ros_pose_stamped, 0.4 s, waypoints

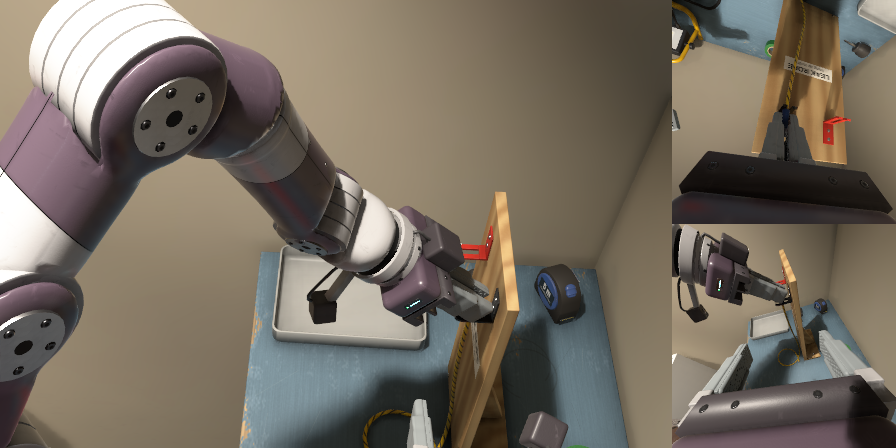R 444 50 339, 51 70 -50, 79 -62 -6, 94. L 533 166 324, 64 -31 -70, 45 90 1, 9. Camera 119 -171 1058, 37 52 -77, 84 -54 4
right_pose: {position: {x: 0.4445, y: 0.0498, z: 0.3392}, orientation: {x: -0.785, y: -0.366, z: -0.438, w: 0.242}}
right_gripper: {position: 0.0940}
left_pose: {position: {x: 0.5332, y: 0.1658, z: 0.3244}, orientation: {x: 0.212, y: 0.897, z: -0.085, w: 0.378}}
left_gripper: {position: 0.0086}

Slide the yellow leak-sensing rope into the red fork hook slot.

right_pose: {position: {x: 0.4443, y: 0.0498, z: 0.3393}, orientation: {x: -0.784, y: -0.366, z: -0.439, w: 0.242}}
left_pose: {position: {x: 0.5186, y: 0.1772, z: 0.3309}, orientation: {x: 0.212, y: 0.897, z: -0.085, w: 0.378}}
left_gripper: {position: 0.0000}
